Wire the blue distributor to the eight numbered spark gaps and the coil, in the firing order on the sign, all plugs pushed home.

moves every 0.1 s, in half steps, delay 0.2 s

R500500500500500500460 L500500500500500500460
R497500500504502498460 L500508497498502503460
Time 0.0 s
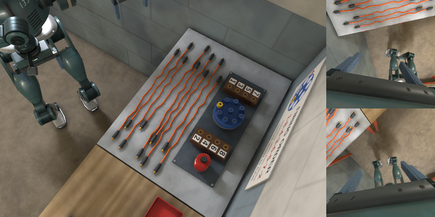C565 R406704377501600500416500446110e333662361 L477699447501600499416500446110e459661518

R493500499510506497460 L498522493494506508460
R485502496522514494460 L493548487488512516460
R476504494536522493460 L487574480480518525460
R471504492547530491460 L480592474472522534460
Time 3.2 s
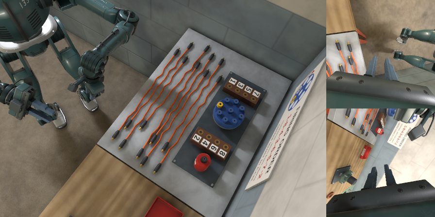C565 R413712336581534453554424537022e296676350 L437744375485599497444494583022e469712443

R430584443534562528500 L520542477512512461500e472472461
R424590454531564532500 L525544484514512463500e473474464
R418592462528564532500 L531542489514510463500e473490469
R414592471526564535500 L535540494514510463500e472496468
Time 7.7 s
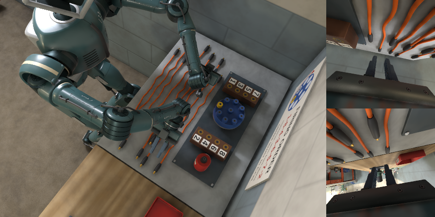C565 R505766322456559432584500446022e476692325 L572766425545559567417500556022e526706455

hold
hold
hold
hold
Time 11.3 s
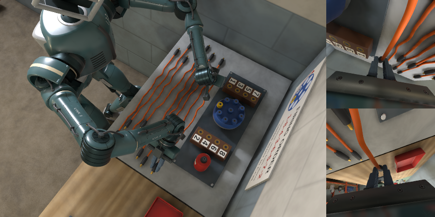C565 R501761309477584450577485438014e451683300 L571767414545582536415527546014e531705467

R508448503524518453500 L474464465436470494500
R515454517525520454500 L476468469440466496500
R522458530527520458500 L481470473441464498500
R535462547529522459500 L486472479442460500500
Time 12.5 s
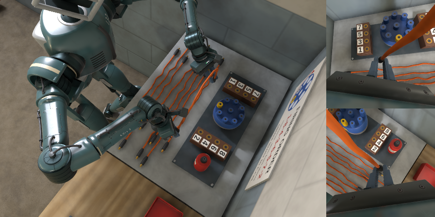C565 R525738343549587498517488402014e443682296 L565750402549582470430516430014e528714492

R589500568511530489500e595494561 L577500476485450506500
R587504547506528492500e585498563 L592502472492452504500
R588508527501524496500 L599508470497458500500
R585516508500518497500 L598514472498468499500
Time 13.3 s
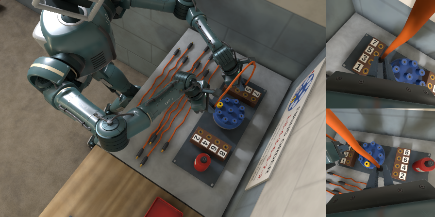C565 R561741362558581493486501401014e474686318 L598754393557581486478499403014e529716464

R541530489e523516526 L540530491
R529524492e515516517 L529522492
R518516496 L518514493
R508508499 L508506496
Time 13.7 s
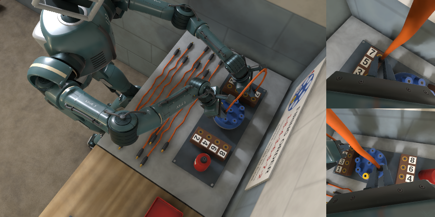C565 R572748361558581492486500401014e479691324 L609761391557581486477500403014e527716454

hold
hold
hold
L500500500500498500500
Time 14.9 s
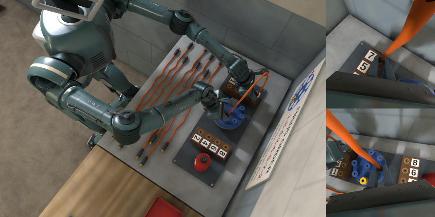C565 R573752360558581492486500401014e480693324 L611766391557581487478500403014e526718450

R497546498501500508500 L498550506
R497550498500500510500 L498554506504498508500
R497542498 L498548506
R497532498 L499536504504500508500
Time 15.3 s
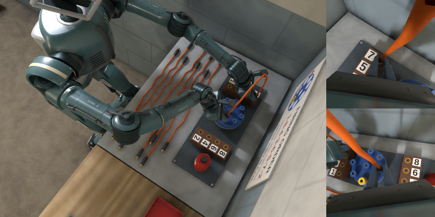C565 R573755360558581492486501401014e480696325 L611769391558581487477500403015e525719447

R498518499499500507500 L500520503502500504500
R498506499499500504500e500488503 L499508502500500503500
R498498499499500502500e500486503 L500498500500500500500
R498494499e500494500 L500496500
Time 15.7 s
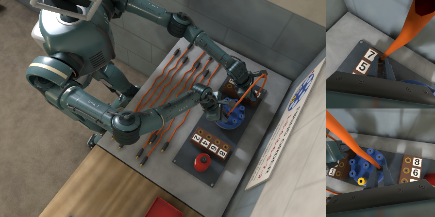C565 R573755360559581492486500401014e480694324 L611769391558581487478500403014e525719449

Re502496501
hold
hold
R500498500500500500500
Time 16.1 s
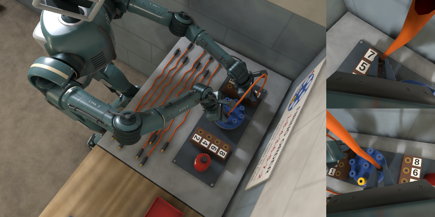C565 R573755360558581492486500401014e480694324 L611769391557581487478500403014e525719450

hold
hold
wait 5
R500498500500500500510 L500496500500500500510
R500500500500500500508 L500496500500500500508
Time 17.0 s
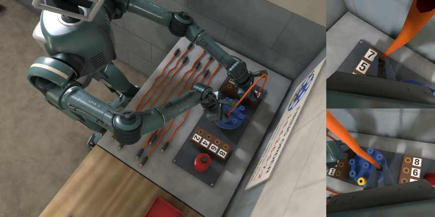C565 R573755360558581492486500401014e480694324 L611769391557581487478500403014e525719450

hold
L499504502500500500500
hold
R497498500
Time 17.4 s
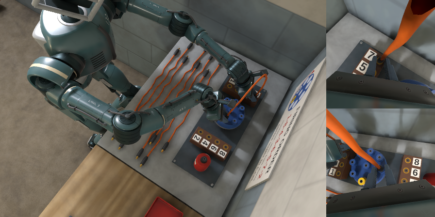C565 R573755360558581492486500401022e480694325 L611768391557581487478500403022e525719450

R497494500 L497498500
R494484501 L494490501
R490476503 L490478503
R481464505 L481464505
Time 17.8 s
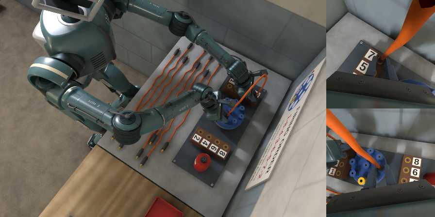C565 R573754360558581492486500401022e479693324 L611767391557581487478500403022e526719451

R470456507 L468454508
R454448507 L453450512
R437450510e465458470 L437450517
R421456507500496500500e453462459 L419456520500508500500
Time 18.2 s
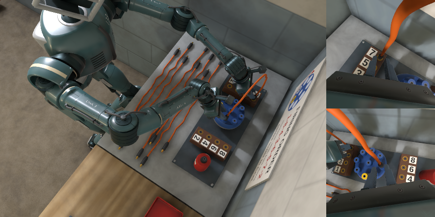C565 R568746361558581492486500401022e476688320 L606759392558581487478500403022e528717460

R410466502500490500500e444468452 L401466527500518500500
R406478488499482502500 L393480531502530501500
R403490468496474505500 L392490532504542501500e493500594
R403498445491470508500 L400498529512550497500
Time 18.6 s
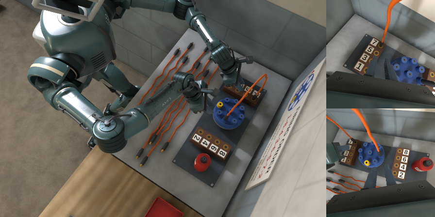C565 R551737362559581495491500400022e464681310 L587750397557580482469500405022e529718479

R405504427485468516500 L414502522522556494500
R410510413477466523500 L436508514532556492500
R417512405471466528500e422500467 L458508505539554489500
R425518407467468533500 L476512502544550489500
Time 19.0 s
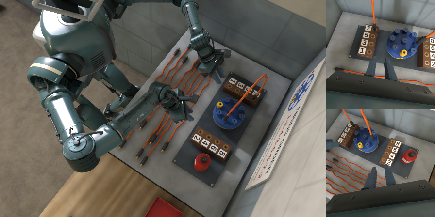C565 R530736349553585500513491401022e444682297 L567750402551581471437512424022e528716491

R433520413466470537500 L489514501549550489500
R445524427467472540500 L498516509555548492500
R458528450465472542500 L503516520555544494500
R472532474466474544500e551482522 L509520535557542498500
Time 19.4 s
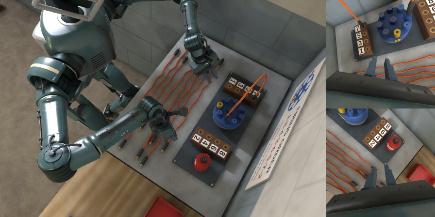C565 R515740330533594488539475411022e436682294 L563752403548586481416538460022e529711487

R485536496469476544500e576480536 L516524548559538502500
R496540515470478545500e593484549 L522526560560536504500
R502544527472480546500e605496561 L526528568561534506500
R507546536472484549500e614508575 L529530573564528509500
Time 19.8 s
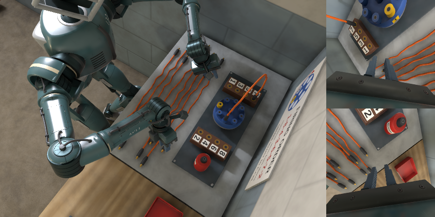C565 R510747326507595469563471428022e450678301 L565757411546589505411545506022e530707482

R509552540474486550500e614522588 L531532574565524510500
R514558544474488550500 L532538573567520511500
R517564543473490548500 L532544570565516510500
R518566542474492543500 L528544559559512508500
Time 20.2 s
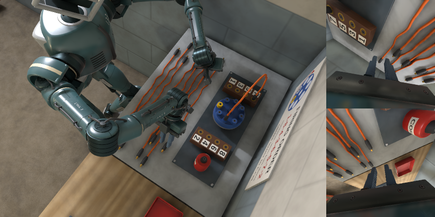C565 R512758334479583449579484441022e474683319 L571763427543582537413527542022e531706477

R516562535477496536500 L523540548548506504500
R513552525482498524500 L517532533534502498500
R511536516489498511500 L510524520521502496500e497512478
R505520509494500505500 L505514509510502497500
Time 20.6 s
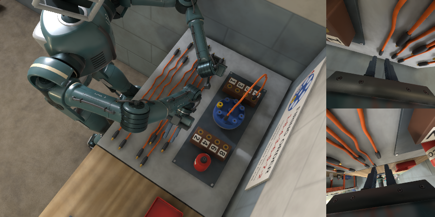C565 R515771342458563434584499446022e488700340 L577772439542564564415502553022e530711469

hold
hold
hold
R500500497 L500500497
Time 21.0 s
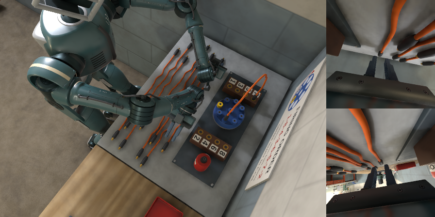C565 R516775344456558432584500446022e489703343 L578775441544559568416500554022e530711467

R495500494 L499500492 B501500503
R487500490500502500500 L496500482500502500500 B502501507
R479500484500504500500 L495500474500506500500 B503501512
R473500479500506500500 L494500468500506500500 B504502515
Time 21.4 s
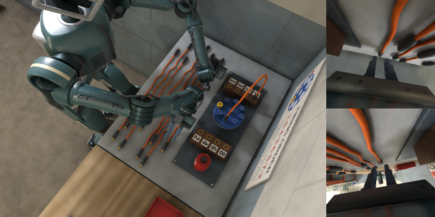C565 R516775343457559432584500446022e490703342 L578775440543559568416500554022e530711467

R468500476500508500500 L492500461500508500500 B505502518
R466500476500510500500e486486466 L491502455500508500500 B505502520
R466500476500508500500e488484470 L493502457500508500500 B505502520
R466500476500508500500 L492500458500508500500 B505502520
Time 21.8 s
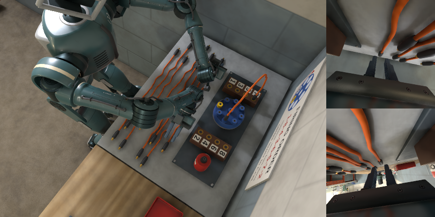C565 R516775343456559432584500446022e493701339 L578775440544559568416500554022e529712467

R472500478500508500500 L494500462500506500500 B505502518
R476500482500506500500 L496500469500506500500 B504502514
R483500487500504500500 L497498478 B502502510
R491500493 L497498488 B501501506
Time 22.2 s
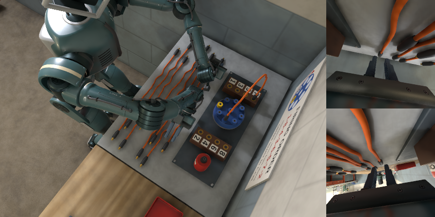C565 R516775344457559432584500446022e498699337 L578775440543559568416500554022e528713467

hold
hold
R500500500
hold
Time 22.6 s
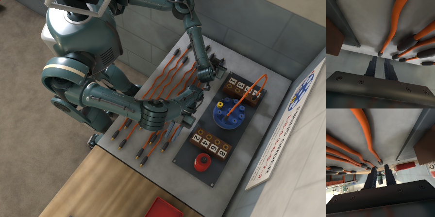C565 R516775344457559432584500446022e499698337 L578775441543559568416500553022e528713467

hold
R496506492 L505506506
R491512485 L511512516
R486518479500502500500 L517520523
R484522475 L520522526
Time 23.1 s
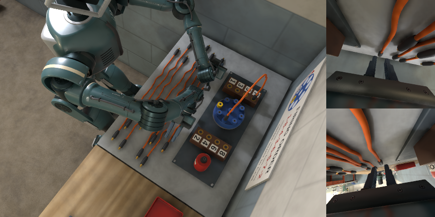C565 R516776342457559432584500446022e498699335 L578776442543559568416500553022e528714468

R484522475 L517522523
R487518480 L513518520
R490512487 L507512513
R493508492 L505508509
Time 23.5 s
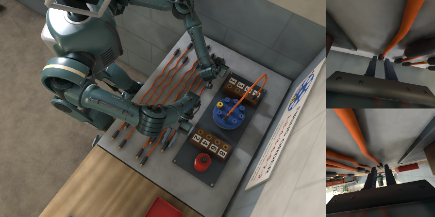C565 R512780338456559432584500446022e497701332 L582780447543559568415500553022e528716470

R498504496
hold
hold
R498502496499500502478 L502504501500500500478
